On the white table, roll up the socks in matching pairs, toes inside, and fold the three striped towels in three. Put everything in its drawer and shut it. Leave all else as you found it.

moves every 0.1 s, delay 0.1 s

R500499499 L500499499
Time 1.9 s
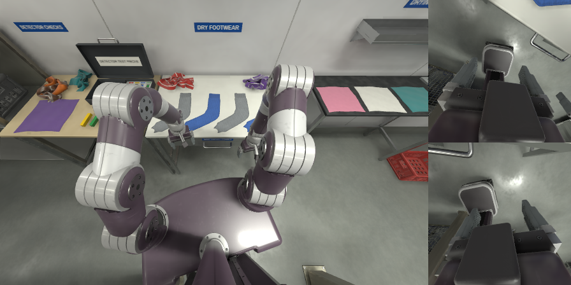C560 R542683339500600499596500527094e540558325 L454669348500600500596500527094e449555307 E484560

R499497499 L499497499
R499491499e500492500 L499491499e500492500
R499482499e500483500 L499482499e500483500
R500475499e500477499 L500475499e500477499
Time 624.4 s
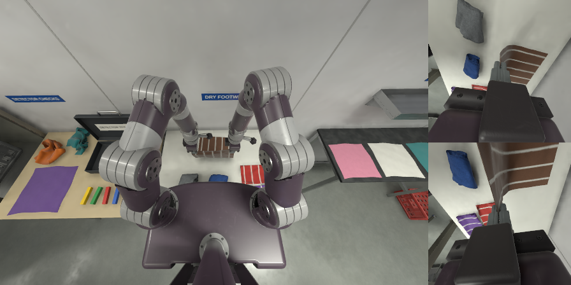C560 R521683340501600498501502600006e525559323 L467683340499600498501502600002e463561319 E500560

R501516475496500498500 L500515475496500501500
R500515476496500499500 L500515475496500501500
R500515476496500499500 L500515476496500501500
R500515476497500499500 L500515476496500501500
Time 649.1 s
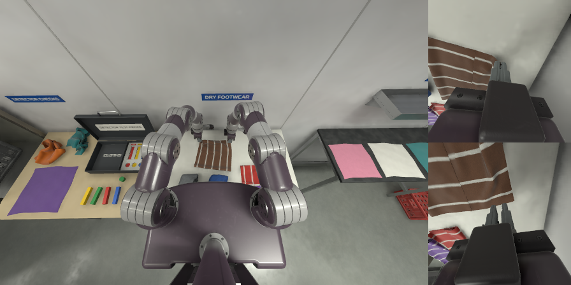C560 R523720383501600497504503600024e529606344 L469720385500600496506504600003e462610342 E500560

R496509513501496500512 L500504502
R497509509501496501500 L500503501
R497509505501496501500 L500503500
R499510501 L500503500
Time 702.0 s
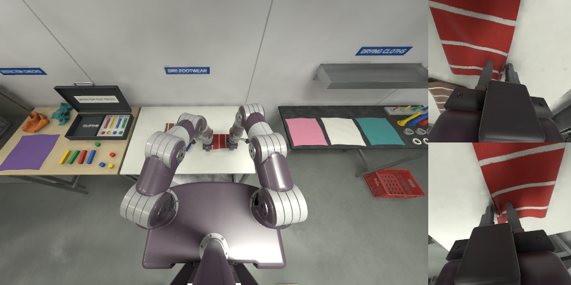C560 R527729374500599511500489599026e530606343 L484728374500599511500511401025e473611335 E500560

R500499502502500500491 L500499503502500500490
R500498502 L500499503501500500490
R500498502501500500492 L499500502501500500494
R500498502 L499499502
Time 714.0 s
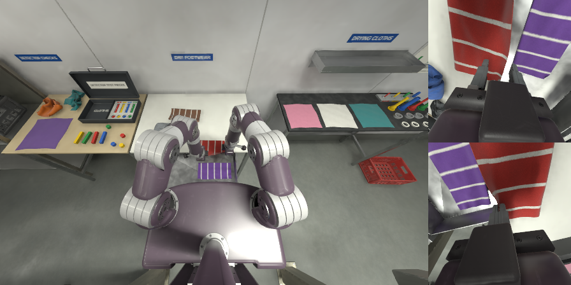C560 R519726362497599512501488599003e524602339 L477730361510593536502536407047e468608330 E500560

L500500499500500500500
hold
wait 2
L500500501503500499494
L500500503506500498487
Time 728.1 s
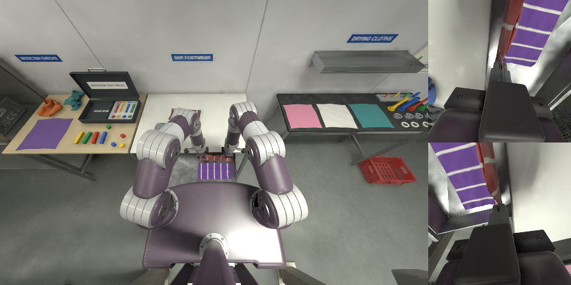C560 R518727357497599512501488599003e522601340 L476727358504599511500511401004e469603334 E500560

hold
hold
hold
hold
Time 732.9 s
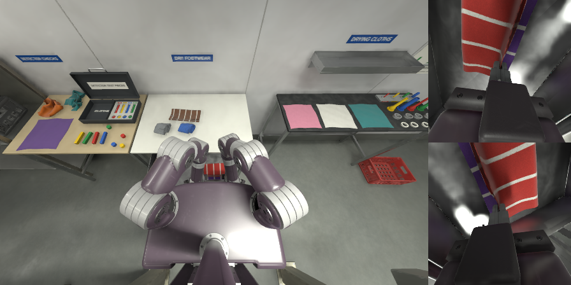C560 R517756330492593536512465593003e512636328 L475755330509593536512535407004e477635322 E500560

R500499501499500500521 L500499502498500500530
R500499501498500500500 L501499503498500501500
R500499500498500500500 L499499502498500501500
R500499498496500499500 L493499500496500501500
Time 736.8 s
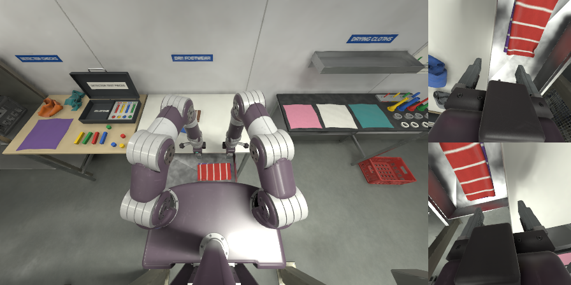C560 R519711358498600509501491600078e524585337 L472711359503600509500509400077e466587334 E500560

R502496510 L500496512499500501500
R501495515499500500507 L501496516499500501507
R501494523498500500500 L501494523498500501500
R501494528497500500507 L502494528497500501507
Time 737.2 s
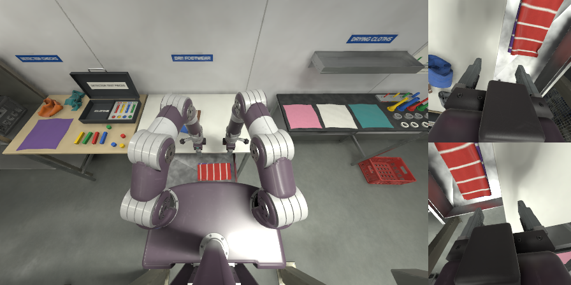C560 R520709366498600507501493600085e526586339 L472709367502600507500507400084e465588336 E500560

R501495529497500499500 L502496529497500501500
R501497522498500499500 L501497522
R501498510 L500498510
L500498501500500500500
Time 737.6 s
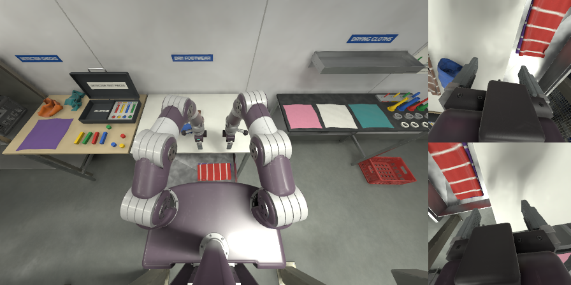C560 R520708374499600503501497600092e527589340 L473708376501600503500503400092e464591337 E500560

hold
hold
hold
B501502500
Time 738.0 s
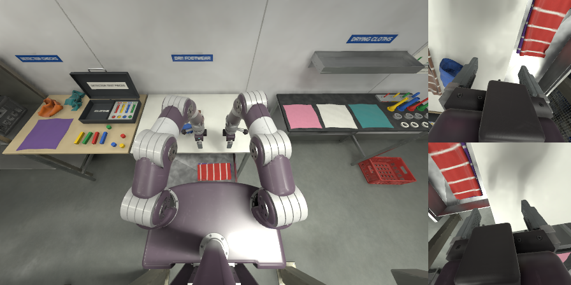C560 R520708375499600503501497600092e527589340 L473707376501600503500503400092e465591338 E500560

B505509500
B510518500
B515528500
B520537500
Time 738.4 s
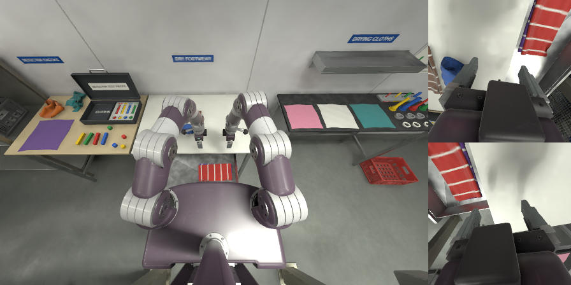C560 R519708375499600504501496600092e523589342 L472707377500600503500503400092e460592340 E500560

B524545499
B528551499
B530555500
R500499499 B532558500
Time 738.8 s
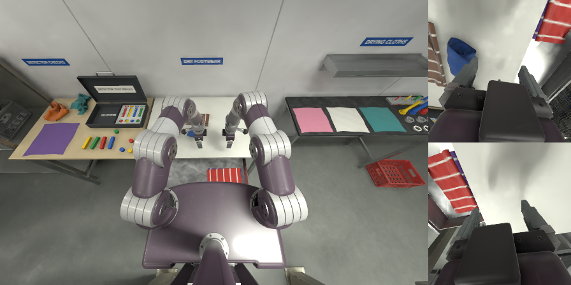C560 R520708375499600504501496600092e524589342 L472708376501600503500503400092e461592340 E500560

B533560500
B533561499
B532559499
B530555500
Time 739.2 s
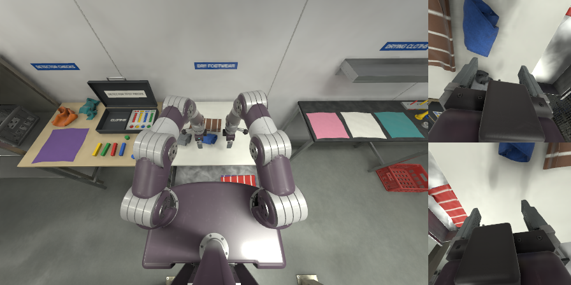C560 R520708375499600503501497600092e524589341 L473708376501600503500503400092e462591339 E500560

B527550500
B524544500
B520536500
B515527500
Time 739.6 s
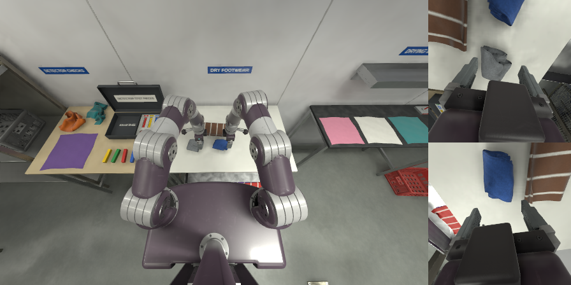C560 R521708374499600503501497600092e526589340 L473708376501600503500503400092e464591338 E500560

B509518500
hold
hold
hold
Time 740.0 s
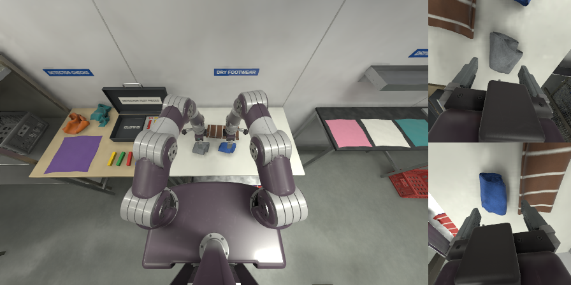C560 R521708374499600503501497600092e529588339 L474708375501600503500503400092e466591337 E500560

hold
hold
hold
hold
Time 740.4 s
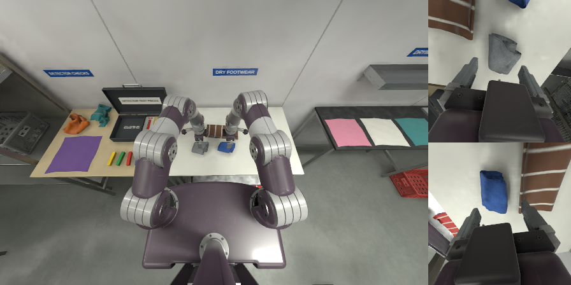C560 R520708375499600504501497600092e527589340 L473708376501600503500503400092e464591338 E500560

hold
hold
hold
hold
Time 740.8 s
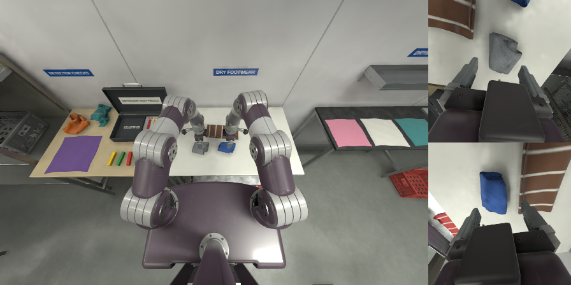C560 R520708375499600504501496600092e527589340 L473708376501600503500503400092e464591338 E500560

R496504496499503500500 L497505497499502500500
R493509493499507500500 L494510494499504500500
R493512492499509500500 L494513493499505500500
R494512493499509500500 L495514493499505500500
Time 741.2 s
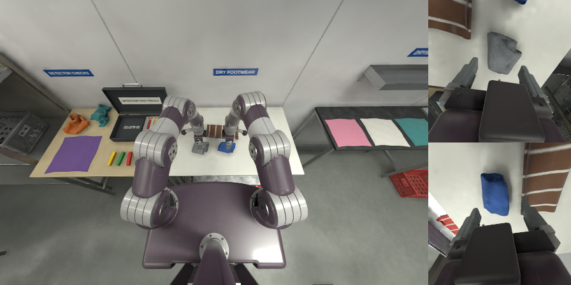C560 R518710373499600502507498600092e525591340 L471710375501600502496502400092e464594338 E500560

R496513494498509500500 L496514495499504501500
R497514496498508500500 L498514497499504501500
R499516498 L499515498499503500500
R500518499 L500517498
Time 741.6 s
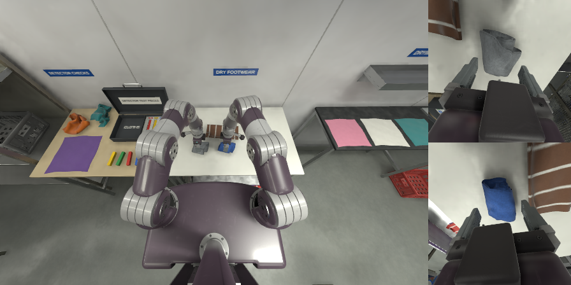C560 R517717372500600500519500598092e524598341 L470717373500600500490500401092e463600340 E500560

R500519498 L500518499
R500520498 L500518499
R500521499 L500519498
R500521499 L500518499
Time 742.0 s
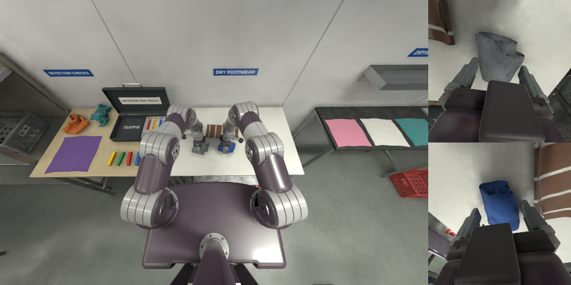C560 R517725371500600500519501598092e524606342 L470725373500600499489499401092e463608340 E500560

R500513499 L500511499
L500504499
R500499500
hold
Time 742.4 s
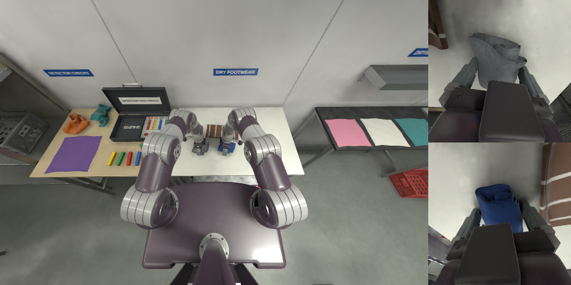C560 R517730371500600500519500598092e524610342 L470729373500600499489499401092e463611340 E500560

hold
hold
hold
R500499499500501500497 L500499499501500500497
L500499499501500500509
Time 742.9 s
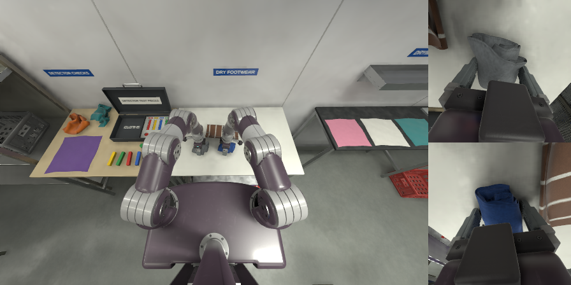C560 R517730372500600500519500598089e524610342 L470729373500600500489500401089e463611340 E500560

R500499499500500500497 L500500499500500500497
hold
R500499499500500500497 L500499499501500500497
hold
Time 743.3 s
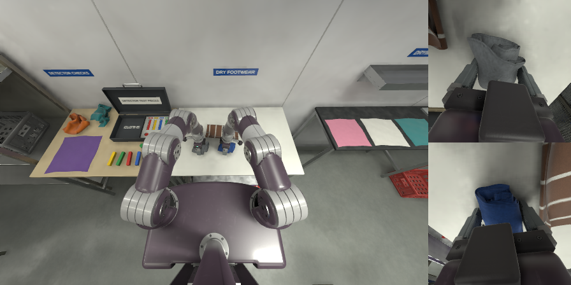C560 R517730372500600500520500598083e524610342 L470729373500600500489500401083e463611340 E500560

R500499499501500500497 L500499499500500500497
hold
hold
R500499499500500500497 L500500499501500500497
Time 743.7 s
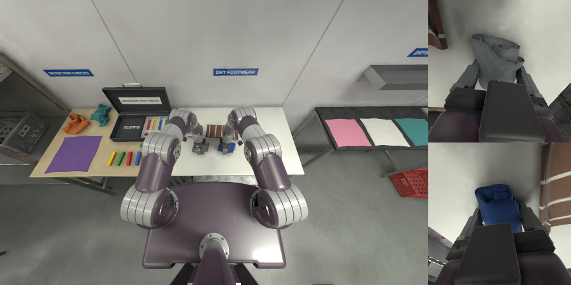C560 R517730372500600500519500598077e524610342 L470729373501600500489500401077e463611340 E500560

hold
R500499499500500500497 L500499499500500500497
hold
R500499499500500500497 L500499499500500500497
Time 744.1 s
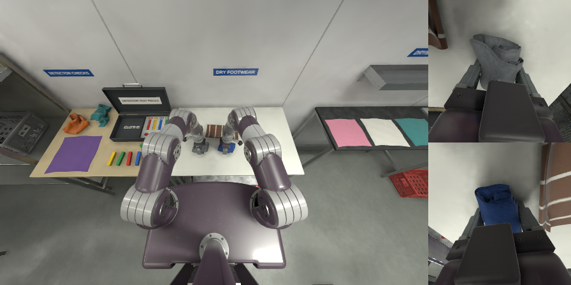C560 R517730372500600500519500598074e524610342 L470729373501600500489500401074e463611340 E500560

hold
R500499499500500500497 L500499499500500500497
hold
hold
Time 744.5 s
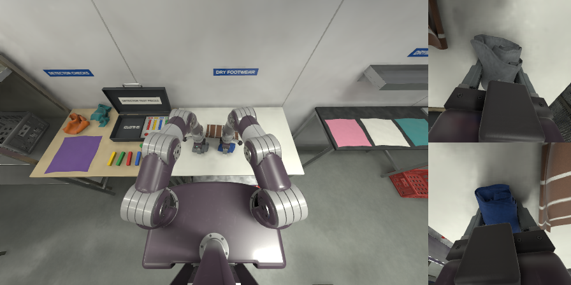C560 R517730372500600500519500598068e524610342 L470729373501600500489500401069e463611340 E500560

R500499499500500500497 L500499499500500500497
hold
R500499499500500500497 L500499499500500500497
hold
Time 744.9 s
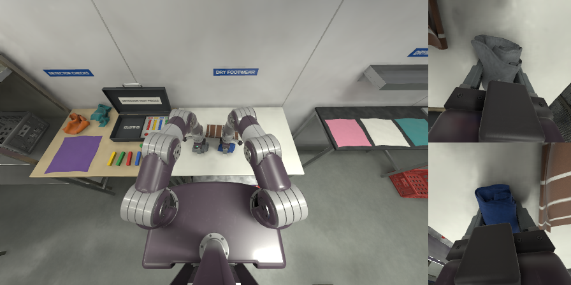C560 R517730371500600500519500598062e524610342 L470729373501600500489500401063e463611340 E500560

R500499499500500500497 L500500499501500500497
hold
R500499499500500500497 L500499499500500500497
hold
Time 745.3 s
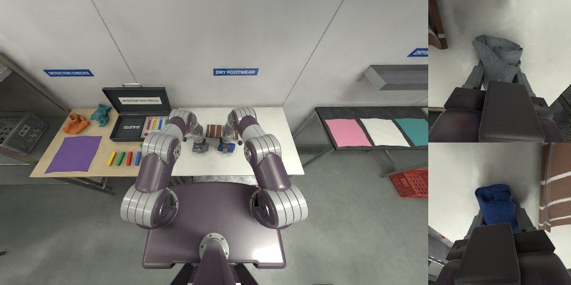C560 R517730372500600500519500598056e524610342 L470729373501600500489500401058e463611340 E500560

hold
R500499499500500500497 L500499499500500500497
hold
R500499499501500500497 L500499499500500500497
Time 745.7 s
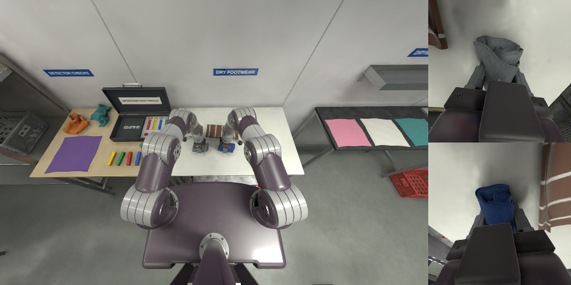C560 R517730371500600500520500598053e524610342 L470729373501600500489500401055e463611340 E500560

hold
R500499499500500500497 L500499499500500500497
hold
R501499499500500500497 L500500499500500500497
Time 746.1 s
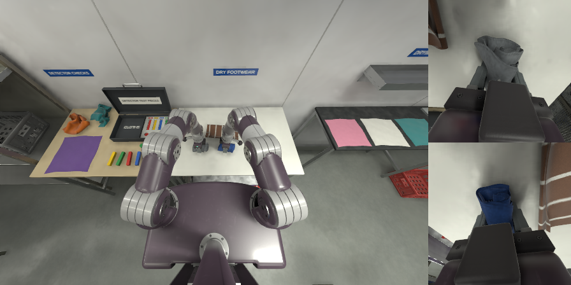C560 R517730372500600500519500598048e524610342 L470729373501600500489500401050e463611340 E500560

hold
L500499499500500501497
hold
hold
